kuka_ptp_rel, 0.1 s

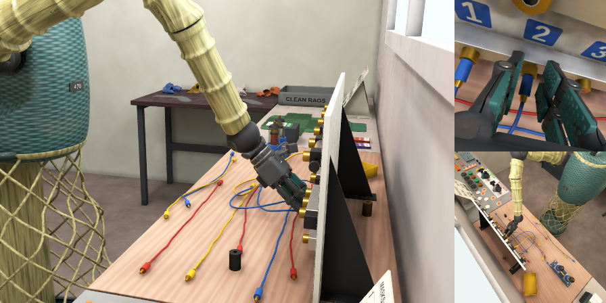R joints 115 3 26 98 36 35 -46, 888 -10 83, 71 6 -70, 8 -100 -1, 26. Torso joints 710. Camera 1090 -1113 527, -34 90 -27, 94 35 0

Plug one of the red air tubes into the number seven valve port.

PTP_REL {A1 1.24, A2 -0.14, A3 0.06, A4 1.61, A5 1.17, A6 0.94, A7 0.49}
